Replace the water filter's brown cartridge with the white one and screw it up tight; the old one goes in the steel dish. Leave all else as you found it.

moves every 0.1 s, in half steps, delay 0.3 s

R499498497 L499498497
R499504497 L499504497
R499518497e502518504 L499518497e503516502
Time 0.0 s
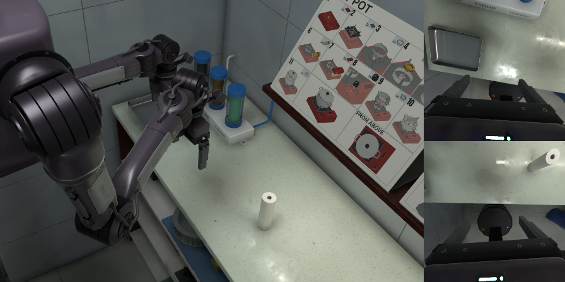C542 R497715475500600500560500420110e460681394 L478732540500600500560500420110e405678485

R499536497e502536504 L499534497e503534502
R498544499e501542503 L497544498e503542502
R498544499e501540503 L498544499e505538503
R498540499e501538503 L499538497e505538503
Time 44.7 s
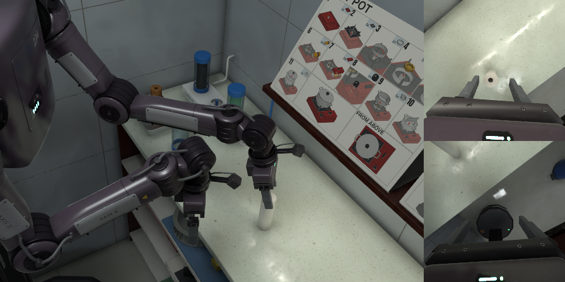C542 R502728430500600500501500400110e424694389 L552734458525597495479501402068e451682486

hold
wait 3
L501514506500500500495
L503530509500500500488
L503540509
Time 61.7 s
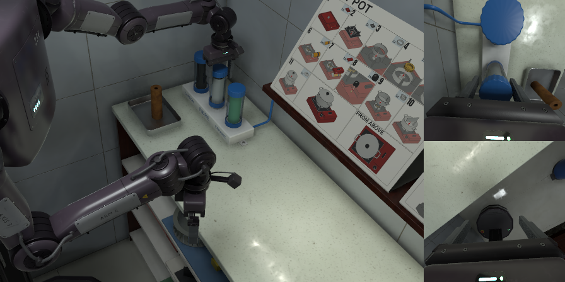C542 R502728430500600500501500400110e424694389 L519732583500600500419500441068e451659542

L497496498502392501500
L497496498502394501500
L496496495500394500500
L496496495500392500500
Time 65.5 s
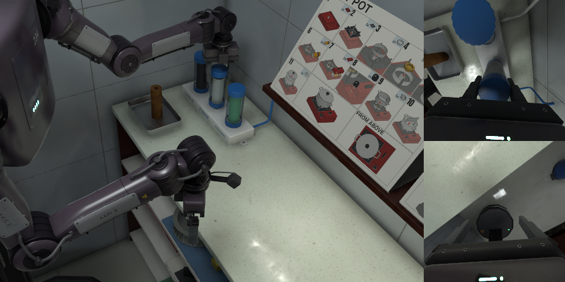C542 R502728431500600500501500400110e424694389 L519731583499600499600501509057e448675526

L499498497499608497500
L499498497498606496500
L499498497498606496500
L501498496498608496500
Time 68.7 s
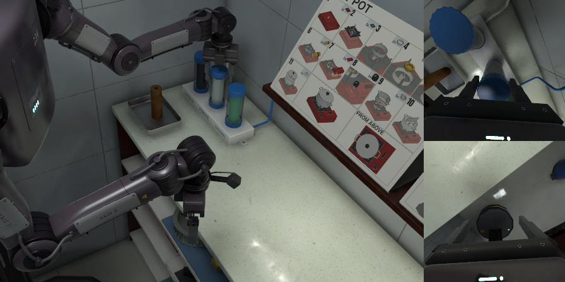C542 R502728431500600500501500400110e424694389 L519732583500600499599500511068e448675526

L497496498500392500500
L498496499500392500500
L498498499500392500500
L497498498500398500460
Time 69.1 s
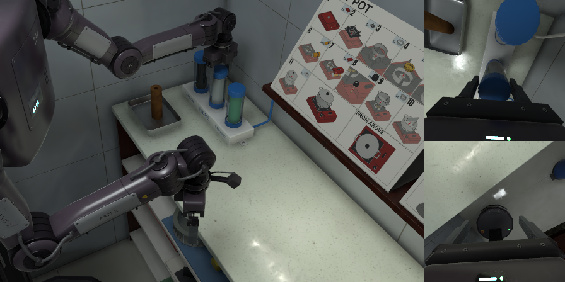C542 R502728431500600500501500400110e424694389 L519732583500600499559500581068e449675525

L497498498501420503460e515486503
L497496498501446503460
L497496498500474500500
L498496496501494498460
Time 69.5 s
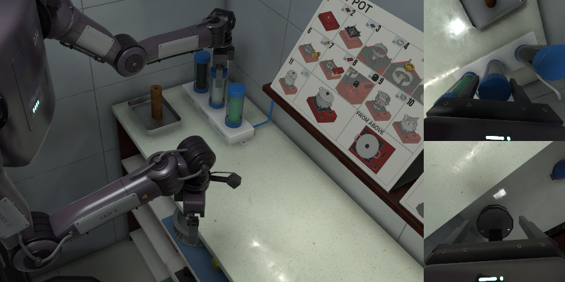C542 R502728431500600500501500400110e424694389 L519732583500600499488501599068e452673525

L498496496501500498490
L498496496500500500490
L498496496500500500490
hold
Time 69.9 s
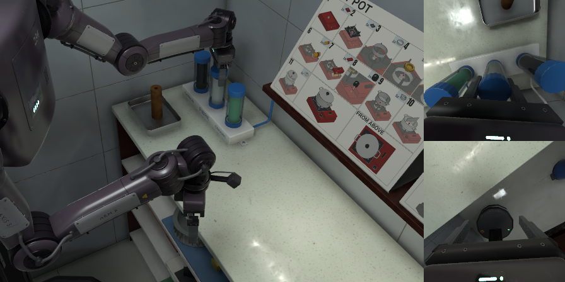C542 R502728431500600500501500400110e424694389 L519732583500600499476501597056e453673525

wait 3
L498496496500548500500
L498496496501594498500
L498496496501608498500
L498496496501608498500
L497496498501608498500
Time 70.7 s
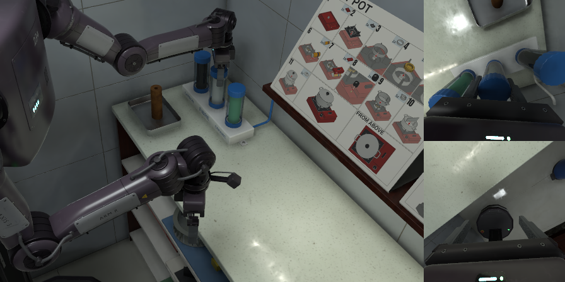C542 R502728431500600500501500400110e424694389 L519732583500600499501501600056e452673525

L497496498500606500500
L497496498501606498500
L497496498499608497500
L499496497499608497500
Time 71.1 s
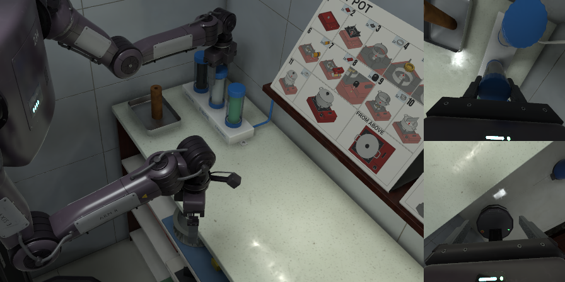C542 R502728431500600500501500400110e424694389 L519732583500600499582501558056e448676525

L499496497499608497500
L499496497499608497500
L499496497499608497500
L499496497499608497500e507476529
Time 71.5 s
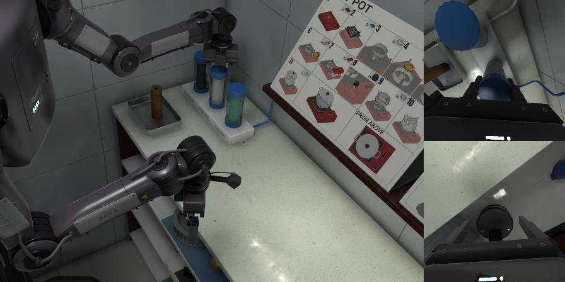C542 R502728431500600500501500400110e424694389 L519732583499600499598500478056e448675527

L499496497499608497500
L499496497499606497500
L501496496499606497500
L501496496498608496500
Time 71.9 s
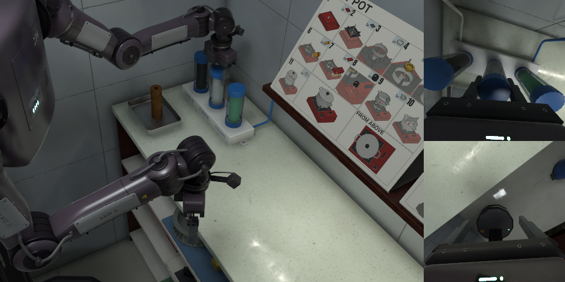C542 R502728431500600500501500400110e424694389 L519732583499600500549500413056e448671532

L501496496497608498500
L501496496498608499500
L501496496498608499500
L501496496498608499500
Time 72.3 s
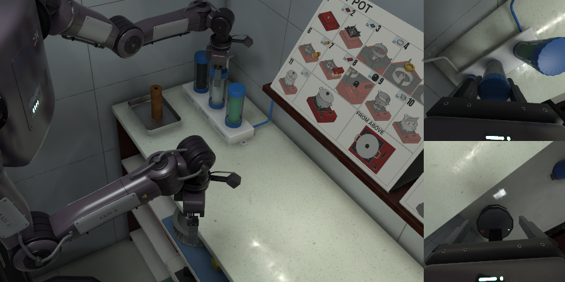C542 R502728431500600500501500400110e424694389 L519732583500600500478500402056e449667537

L499496494498608499500
L499498494498606499500
L499498494498602499512
L499496494500580500500
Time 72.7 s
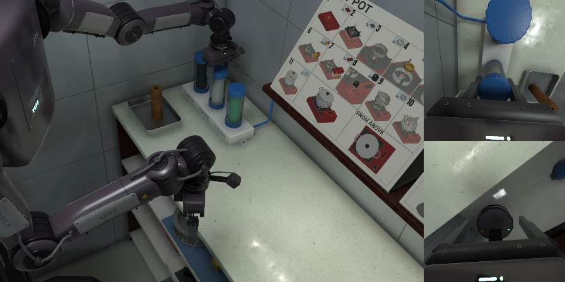C542 R502728431500600500501500400110e424694389 L519733583500600500408500461056e450659543

L499496494500554500500
L499496494500528500500
L499496494500500500500
L496498495499452502500
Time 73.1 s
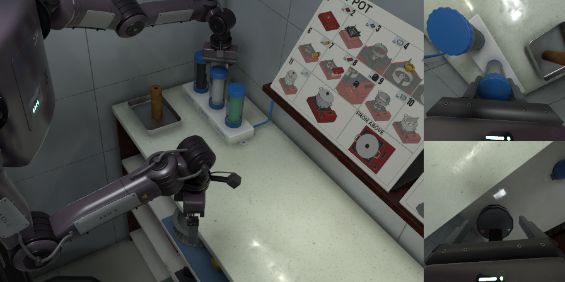C542 R502728431500600500501500400110e424694389 L519733583500600500402500522056e451655545

L495498497499410502500
L494498498500394500500e496520488
L495498497500392500500
L495498497500392500500
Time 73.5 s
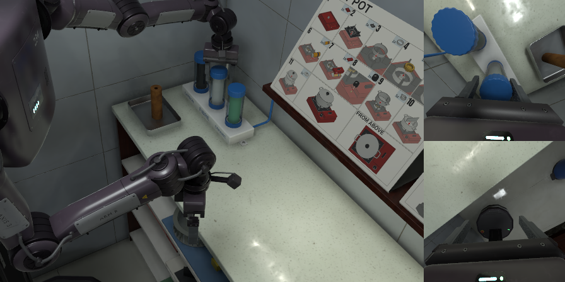C542 R502728430500600500501500400110e424694389 L519733583500600499400500500068e452655544

L498496496502392501500
L498496496502392501500
L496498495500392500500
L495496497500392500500
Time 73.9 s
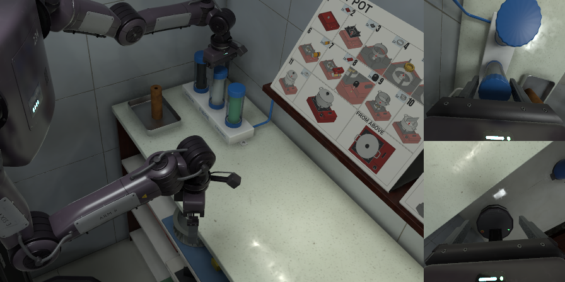C542 R502728431500600500501500400110e424694389 L519733583500600499433500426068e450660542

L497496498500392500500
L498498496500392500500
L498496496500394500500
L495496497500394500500
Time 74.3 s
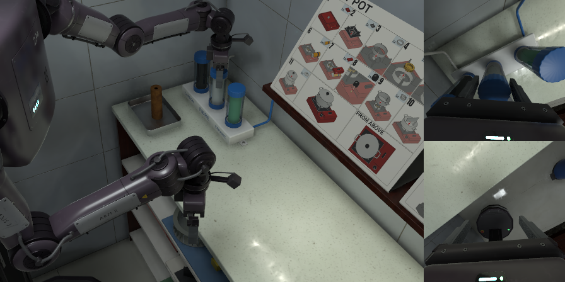C542 R502728431500600500501500400110e424694389 L519733583500600499521499402068e449668536

L497496498500392500500
L498498496500392500500
L498498496501394503500
L497498498501394503500
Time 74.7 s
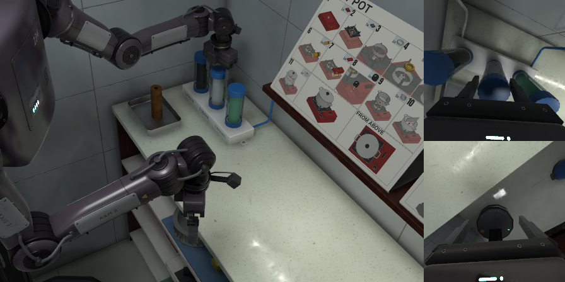C542 R502728431500600500501500400110e424694389 L519733583501600499587499450068e448674530

L498496499500392500500
L498498499500392500500
L497498498502394501500
L497496498502394501500
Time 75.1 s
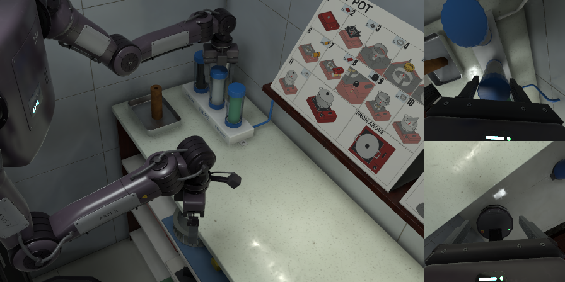C542 R502728431500600500501500400110e424694389 L519733583500600499595500531068e448675526

L497496498502396501460
L498498499500420500460
L498498499500448500460
L497496498502474501500
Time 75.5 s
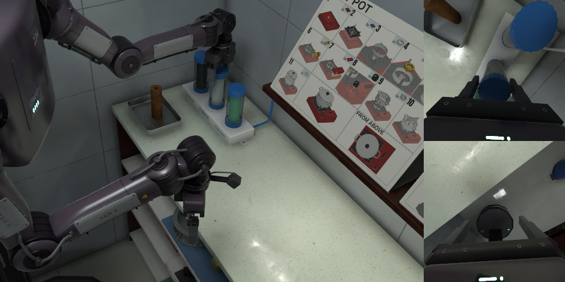C542 R502728431500600500501500400110e424694389 L519733583500600499550501586068e449675525

L497496498502492501500
L497496498500498500460
L498496496500500500490
L497496498500502500490
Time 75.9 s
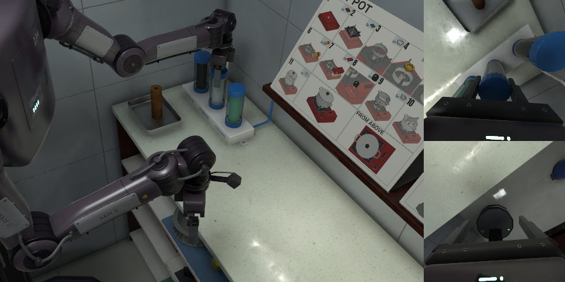C542 R502728431500600500501500400110e424694389 L519733583500600499518501598057e451674525

L497496498500502500490
hold
hold
hold
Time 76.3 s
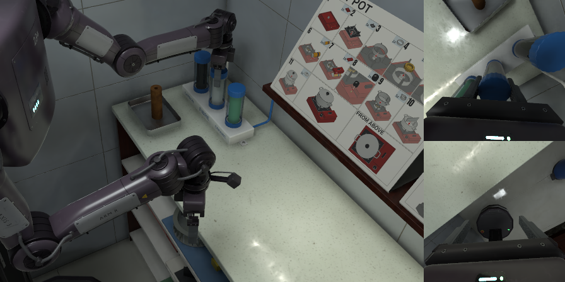C542 R502728431500600500501500400110e424694389 L519733583500600500518500598056e451674525

L496496495
hold
L494494494
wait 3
L494494494498546499500
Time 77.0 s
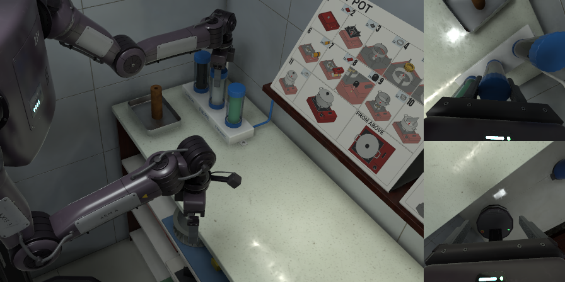C542 R502728431500600500501500400110e424694389 L519733583500600500518500598056e451674524

L494496494498592499500
L494496494500606500500
L496496495500608500500
L496496495500610500500
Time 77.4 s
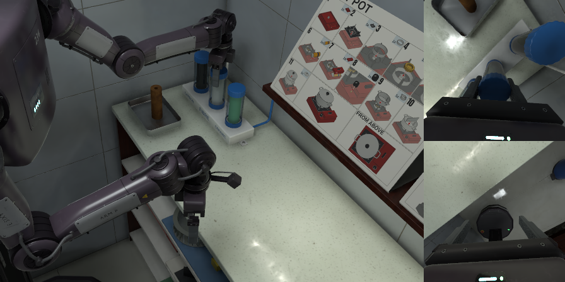C542 R502728431500600500501500400110e424694389 L519733583500600500550500587056e449675525

L496496495500610500500
L496496495501608498500
L498496496501608498500
L498496496499608497500e503482524
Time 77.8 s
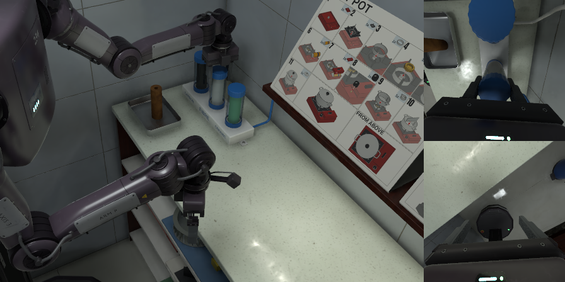C542 R502728431500600500501500400110e424694389 L519733583500600499598500521056e448676526

L498496496499606497500
L498496496499606497500
L498496496499606497500
L499496494499606497500
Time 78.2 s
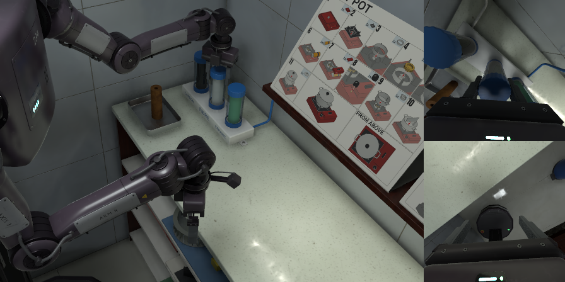C542 R502728431500600500501500400110e424694389 L519733583499600500581500442056e448673530

L499496494499608497500
L499496494498608499500
L499496494498606499500
L500496493498606499500
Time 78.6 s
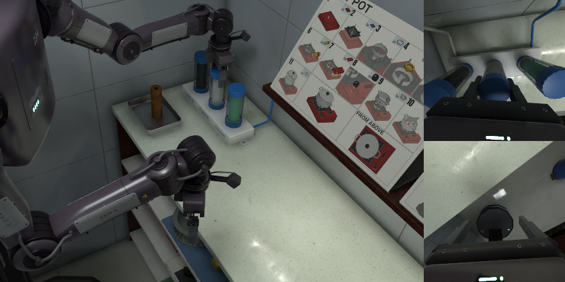C542 R502728431500600500501500400110e424694389 L518733583500600500522500402056e448670534

L500496493498608499500
L498496492498608499500
L498496492498602499500
L498496492498584499500
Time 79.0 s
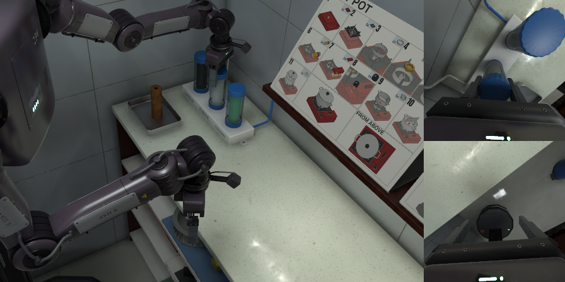C542 R502728431500600500501500400110e424694389 L519733583500600500434500425056e449662541

L498496492500564500500
L498496492500556500500
L498496492500556500500
L497494491500558500500
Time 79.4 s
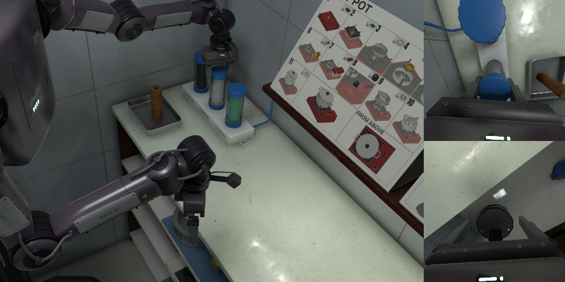C542 R502728431500600500501500400110e424694389 L519733583500600500402500479056e450657544

L497494493500558500500
L497494493500542500500
L497494498501520498500
L498494499
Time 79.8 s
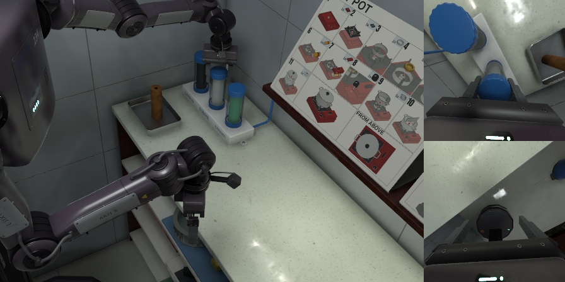C542 R502728430500600500501500400110e424694389 L519733583500600499401500516057e452655544

hold
L498494499500508500522
hold
hold
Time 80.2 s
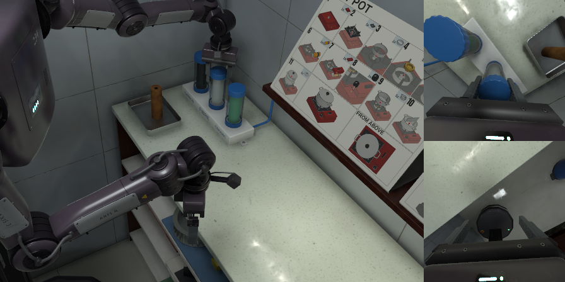C542 R502728430500600500501500400110e424694389 L519733583500600499402500522056e452655544

L498492499
hold
L495494497
L495490497501500498507
